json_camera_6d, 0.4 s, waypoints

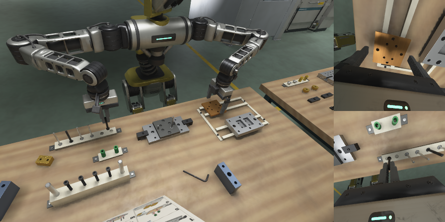R -242 32 686, -8 71 70, -91 23 -34, 6. L 248 -39 890, -7 71 70, 39 66 -63, 110. Base. Camera 627, 8 -71 -70
{"right": {"position": [-0.242, 0.032, 0.686], "rotation": [0.399, 0.663, -0.634, -0.914, 0.227, -0.337], "gripper": 0.006}, "left": {"position": [0.248, -0.039, 0.890], "rotation": [0.916, -0.228, 0.330, 0.394, 0.665, -0.635], "gripper": 0.110}, "base": [0.000, 0.000, 0.000]}

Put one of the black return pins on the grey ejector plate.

{"right": {"position": [-0.088, 0.025, 0.686], "rotation": [0.399, 0.664, -0.633, -0.914, 0.229, -0.336], "gripper": 0.000}, "left": {"position": [0.248, -0.039, 0.890], "rotation": [0.916, -0.227, 0.330, 0.394, 0.665, -0.635], "gripper": 0.110}, "base": [0.000, 0.000, 0.000]}
